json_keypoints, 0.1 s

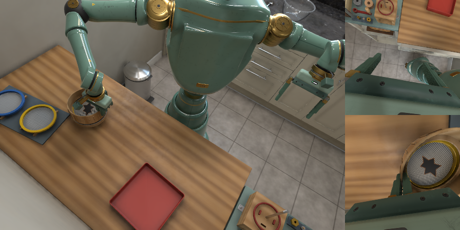R 344 -445 86, -1 0 -100, -39 -92 0, 4. L 367 288 322, 34 -21 -92, -55 -83 -2, 110. Base. Camera 849 -188 891, -55 6 -83, -7 99 12
{"right": {"points": [344.6, -445.3, 206.4, 348.7, -434.2, 86.3, 339.2, -456.4, 86.4]}, "left": {"points": [326.3, 313.5, 431.7, 331.2, 234.3, 320.7, 403.1, 342.6, 322.7]}, "base": [0.0, 0.0, 0.000]}

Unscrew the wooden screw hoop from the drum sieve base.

{"right": {"points": [359.6, -430.3, 207.9, 361.4, -421.8, 87.8, 357.9, -441.5, 88.1]}, "left": {"points": [326.3, 313.7, 431.6, 331.2, 234.4, 320.6, 403.1, 342.6, 322.6]}}
